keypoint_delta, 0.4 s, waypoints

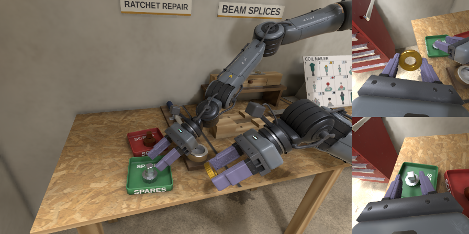R -43 376 417, -73 53 -44, -51 0 86, 46. L 98 296 293, -81 58 -14, 0 23 97, 56. Base. Camera 443, 2 48 88, 100 -4 0

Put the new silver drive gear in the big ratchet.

R483511490480501534521501465 L500500500500497491500501509 B500500500
